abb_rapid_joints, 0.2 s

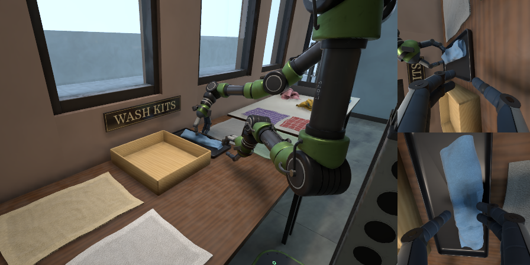R joints -1 37 43 47 -82 84, 670 -113 60, 1 12 -99, -1 -99 -12, 46, tips 0 -32 145, 12 31 147, -12 31 147. L joints -43 -14 106 -8 -74 24, 444 -28 75, 82 -29 -50, -47 17 -87, 30, tips 0 24 146, 12 -23 147, -12 -23 147. Torso joints 705. Base. Camera -16 749 546, 58 -71 -41, -76 -64 4
T_ROB_R: MoveAbsJ [-1.1,36.9,43.3,47.4,-81.8,83.8], vmax, fine, tool0;
T_ROB_R: g_MoveTo 46.0;
T_ROB_R: Set_thumb [0.0,-31.9,145.5];
T_ROB_R: Set_index [11.5,31.2,146.9];
T_ROB_R: Set_middle [-11.5,31.0,146.6];
T_ROB_L: MoveAbsJ [-42.8,-14.0,106.0,-8.4,-73.5,24.5], vmax, fine, tool0;
T_ROB_L: g_MoveTo 29.6;
T_ROB_L: Set_thumb [0.0,23.9,145.7];
T_ROB_L: Set_index [11.5,-22.7,146.7];
T_ROB_L: Set_middle [-11.5,-22.7,146.7];
Set_torso [705.4];
Set_base [0.0,0.0,0.0];

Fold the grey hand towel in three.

T_ROB_R: MoveAbsJ [-1.0,34.4,50.8,46.0,-84.4,86.6], vmax, fine, tool0;
T_ROB_R: g_MoveTo 46.4;
T_ROB_R: Set_thumb [0.0,-31.7,145.4];
T_ROB_R: Set_index [11.5,31.6,146.9];
T_ROB_R: Set_middle [-11.5,31.6,146.6];
T_ROB_L: g_MoveTo 30.1;
T_ROB_L: Set_thumb [0.0,24.2,145.7];
T_ROB_L: Set_index [11.5,-23.5,147.1];
T_ROB_L: Set_middle [-11.5,-22.9,147.1];
Set_base [-0.1,0.0,0.0];
